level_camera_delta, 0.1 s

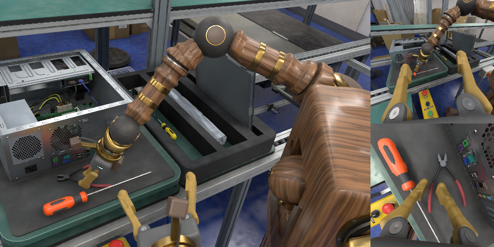R -172 696 653, -46 89 4, 9 0 100, 20. L 13 434 394, -22 7 97, 94 -26 23, 100. Camera 788, 8 59 80, 99 -13 0

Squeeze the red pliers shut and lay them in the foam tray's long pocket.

R495494517500483500540 L500500501500500500500
